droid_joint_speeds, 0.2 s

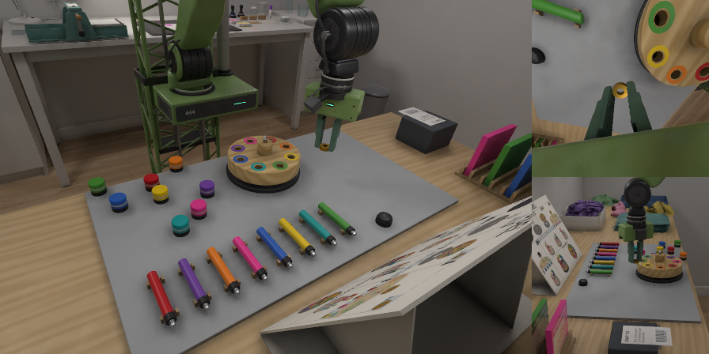R joints -2 31 113 0 36 -118, 767 21 94, 0 0 -100, -87 -50 0, 21. Torso joints 575. Base. Camera 1202 -453 442, -66 48 -57, 55 83 6

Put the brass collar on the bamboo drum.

[0.23, -0.24, 0.26, 0.00, -0.02, -0.23, 1.00, 0.000, 0.000, 0.000, 0.00]
